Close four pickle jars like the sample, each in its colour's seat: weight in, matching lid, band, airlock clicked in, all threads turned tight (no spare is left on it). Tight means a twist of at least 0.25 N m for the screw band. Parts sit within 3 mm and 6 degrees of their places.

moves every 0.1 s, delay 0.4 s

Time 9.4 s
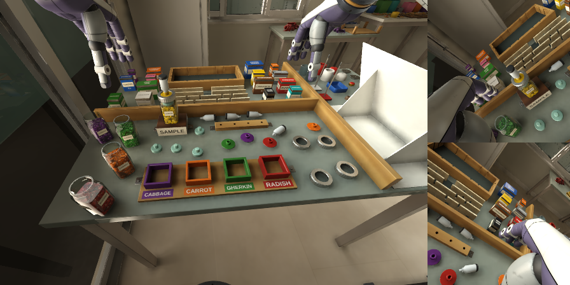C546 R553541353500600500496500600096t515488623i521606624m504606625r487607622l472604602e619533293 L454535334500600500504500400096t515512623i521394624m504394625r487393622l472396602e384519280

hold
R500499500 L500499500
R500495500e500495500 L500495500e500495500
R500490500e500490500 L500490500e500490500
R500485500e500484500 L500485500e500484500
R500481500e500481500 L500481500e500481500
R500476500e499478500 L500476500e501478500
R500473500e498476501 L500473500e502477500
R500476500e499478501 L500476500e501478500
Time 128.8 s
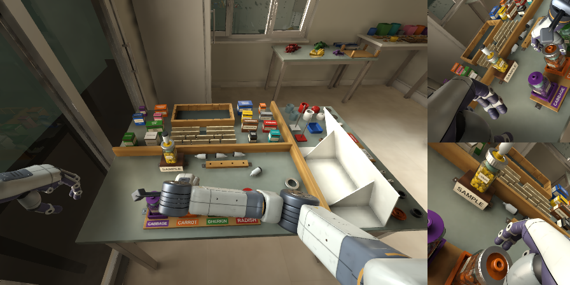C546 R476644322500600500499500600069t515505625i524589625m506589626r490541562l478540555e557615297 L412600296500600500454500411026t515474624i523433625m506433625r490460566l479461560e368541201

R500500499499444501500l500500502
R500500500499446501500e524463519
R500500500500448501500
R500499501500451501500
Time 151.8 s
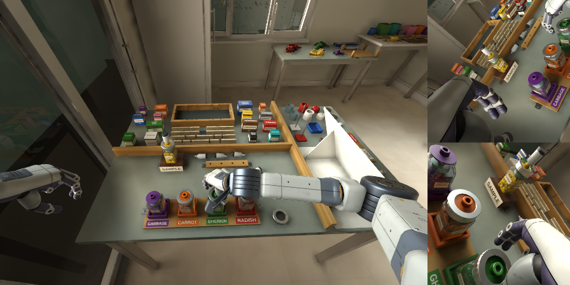C546 R503644324502600501430500571068t515505624i524588625m507588626r490541564l478539558e603595296 L412600296500600500454500411026t515474624i523433625m506433625r490460566l479461560e367541201

R500499499500458501500
R500500499499456501500
R500500499499453501500
R500500499499448500500
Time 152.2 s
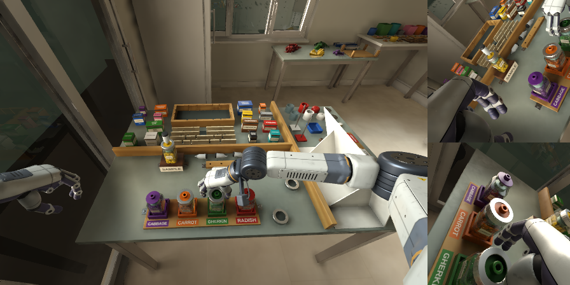C546 R503645324500600501400500506068t515505624i524588625m507588626r490541566l479539559e604579304 L412600296500600500454500411026t515474624i523433625m506433625r490460566l479461560e368541200

R500500499500444500500e458500520
R500499499500443500500
R501500500500443500500
R501500499500443500500e451490516
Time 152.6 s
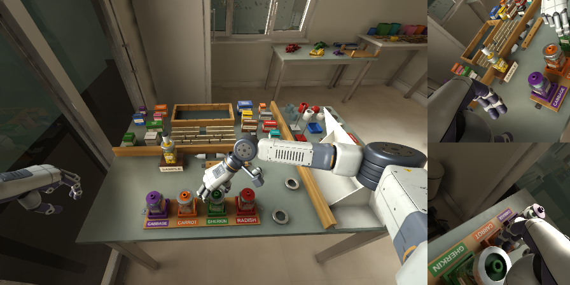C546 R503645324499600501411499454068t515505624i524588625m507588626r490540566l479539559e597580308 L412600296500600500454500411026t515474624i523433625m506433625r490460566l479461560e367541201

R502500500500443500500e453485514
R502500501501445499500t500504500i500496500m500496500
R502501501501452499500t500512500i500488500m500488500e465489507
R501500501501460499500t500512500i500488500m500488500
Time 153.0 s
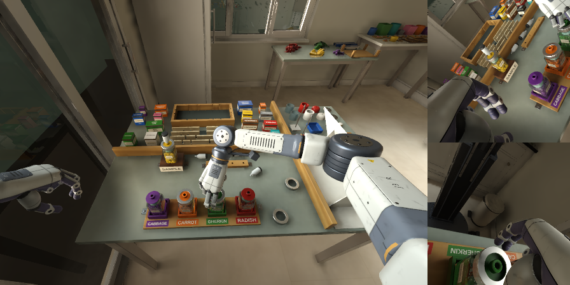C546 R504644323498600499469499405068t515505624i524588625m507588626r490540566l479539559e580580315 L412600296500600500454500411026t515474624i523433625m506433625r490460566l479461560e367541200

R501500501500475499500i499496500m500497499
Rt501524496i499492499m499493497r500500498l500500498
Rt503540489i498483497m499485495r500500497
R501500499500501500500t504543486i498479496m499481494l501500497
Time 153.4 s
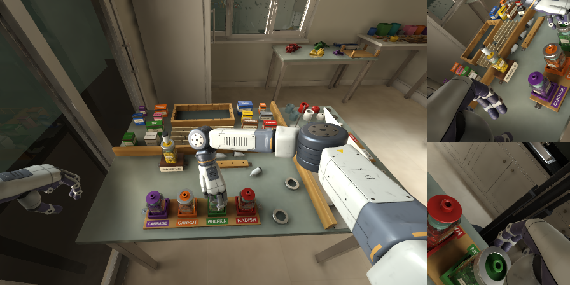C546 R504644323499600498542499409059t515509624i524583625m507584626r490540566l479539559e563575319 L412600296500600500454500411026t515474624i523433625m506433625r490460566l479461560e368541201

R500500499500511500500t504545485i498475494m500477493r500500497
R500500499500524500500i498474494m500476493r500500497l501501498
R499501499500538500500l501501498e523505497
R499501499500548500500t503541487i497478496m500480495r500500497l500500498
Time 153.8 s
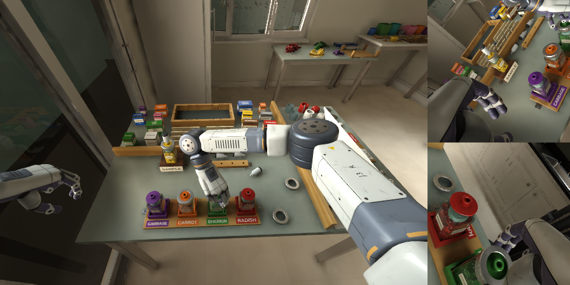C546 R504644323500600498561499421051t515515624i524581625m506581625r490540564l478539557e559574320 L412600296500600500454500411026t515474624i523433625m506433625r490460566l479461560e367541200

R499501499500553500500t502536490i497482497m500483496l500500498
R499501499500554500500t502530493i498485498m500486497r500501497l500500498e544509489
R498501500500555500500t501526495i498487499m500488498l500501498
R498501500500554501500t502524496m500489498r500501498e547503484
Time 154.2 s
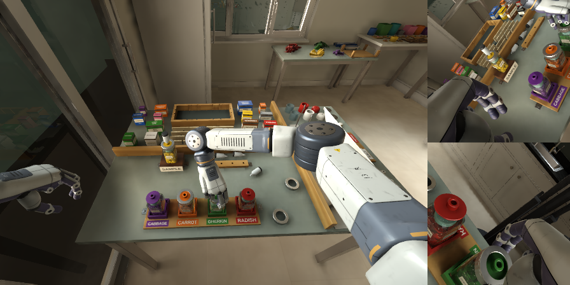C546 R504644323499600499527499404050t515514625i525579625m506579625r490540561l479540555e568576319 L412600296500600500454500411026t515474624i523433625m506433625r490460566l479461560e367541200

R498501500500555501500t502523496i498488499r500501498l500501499
R499502501500554500500t502525495i498486498m500487497l500501499
R499502501500551500500t503534492i498483497m500484496r500501499e537495483
R499502501501546501500t504543486i497477495m499479493r500501500
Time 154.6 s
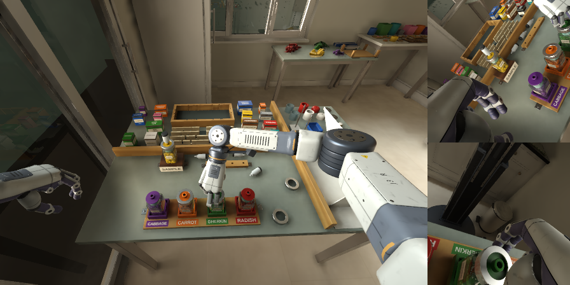C546 R504644323500600500463499407051t515514625i525580625m506580625r490541558l478540552e581578315 L412600296500600500454500411026t515474624i523433625m506433625r490460566l479461560e367541200

R499502501501542501500t505546484i497476494m499478493
R498502501500542501500e519513483
R498501501500542500500t504545485i497477495m500479494e514536476
R498502501500544500500t504542487i497479496m500481495e507555469
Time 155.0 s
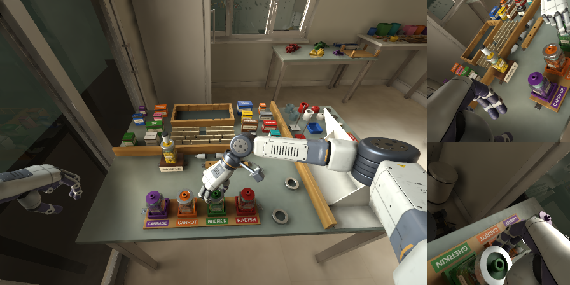C546 R503644324500600500410500457051t515513624i524580626m507580625r490542556l478542551e597578309 L412600296500600500454500411026t515474624i523433625m506433625r490460566l479461560e367541201

R499502502501548500500t503537490i498483497m500484496r499501499e499554471
R500502503501552500500t503528494i498487498m501489497
R499501504502555500500t503524496i498489499m501491498
R499501504501553500500t502522497i498490499m501492499
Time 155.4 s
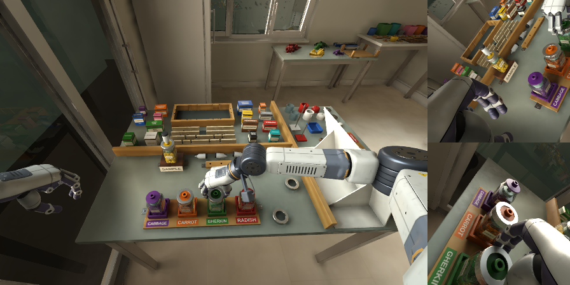C546 R503644324500600500401500514050t515513624i524579625m506579625r490543556l478542551e605582302 L412600296500600500454500411026t515474624i523433625m506433625r490460566l479461560e367541201

R500501503501547499500t502521497
R501501502501535499500t501511499i499495499m500496499
R500500502501522499500t501500500i501500500m500500499
R500500501501510499500t501498500i500502500m500502500
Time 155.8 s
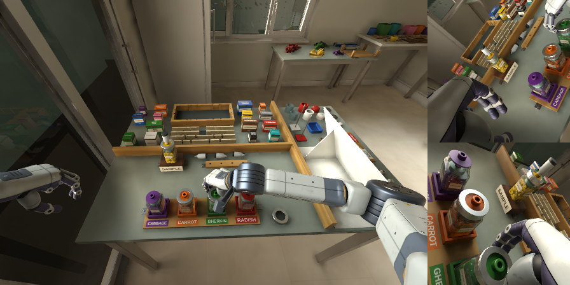C546 R503644324500600500433500574052t514513624i524579625m506579625r489543556l478542551e602600293 L412600296500600500454500411026t515474624i523433625m506433625r490460566l479461560e367542201

R500500501t501497500i500505500m500504500
Rt502491499i500511500m500510500r500499502l500499501
Rt502493500i500507500m500507500r501496504l500500503
Rr500499505l500499504
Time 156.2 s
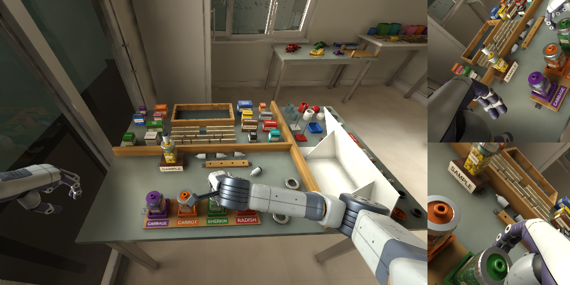C546 R504644324500600500477500597054t513511624i524579625m506579625r489543556l478542551e592611291 L412600296500600500454500411026t515474624i523433625m506433625r490460566l479461560e368542201

R500500500500498500500t500501500r500499503l501498506
R500500500500486500500t500503500r500501505e513489502
R500500500500471500500t500503500l501500502
R500500500500456500500t500502500l500500502
